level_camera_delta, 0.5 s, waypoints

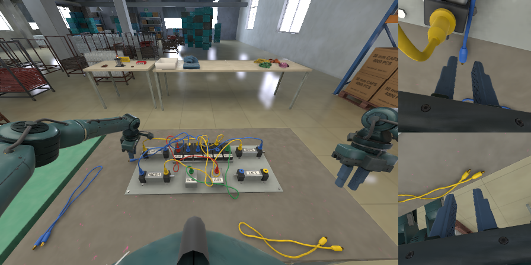R 460 387 221, -10 94 -33, 96 0 -28, 24. L -348 527 468, -25 97 -1, 2 -1 -100, 21. Base. Head -2 39. Camera 585, 0 63 78, 100 0 0

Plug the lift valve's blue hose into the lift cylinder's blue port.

R500500500 L485542501500496509500 E500500
